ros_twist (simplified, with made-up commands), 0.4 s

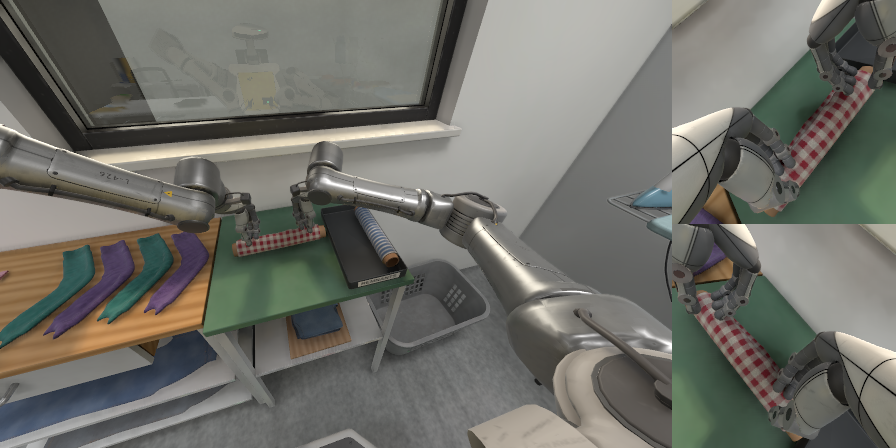R 660 -72 71, -20 -1 -98, 90 39 -19, 16, tips 16 34 134, 25 67 135, 6 67 135, -11 68 131. L 652 90 71, -20 -1 -98, -94 29 19, 16, tips 16 -35 135, 25 -67 135, 6 -67 135, -11 -68 131. Base. Camera 138 -23 511, 74 -20 -64, -26 -97 0

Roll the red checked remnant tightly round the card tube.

right_twist: {linear: {x: 0.015, y: 0.002, z: -0.027}, angular: {x: 0.01, y: 0.00, z: 0.00}}
right_gripper: {position: 0.016}
right_thumb: {thumb_x: 0.000, thumb_y: 0.000, thumb_z: 0.000}
right_index: {index_x: 0.000, index_y: 0.000, index_z: 0.000}
right_middle: {middle_x: 0.000, middle_y: 0.000, middle_z: 0.000}
right_ring: {ring_x: 0.000, ring_y: 0.000, ring_z: 0.000}
left_twist: {linear: {x: 0.015, y: 0.001, z: -0.027}, angular: {x: 0.01, y: 0.01, z: 0.00}}
left_gripper: {position: 0.015}
left_thumb: {thumb_x: 0.000, thumb_y: 0.000, thumb_z: 0.000}
left_index: {index_x: 0.000, index_y: 0.000, index_z: 0.000}
left_middle: {middle_x: 0.000, middle_y: 0.000, middle_z: 0.000}
left_ring: {ring_x: 0.000, ring_y: 0.000, ring_z: 0.000}
cmd_vel: {linear: {x: 0.000, y: 0.000}, angular: {z: 0.000}}
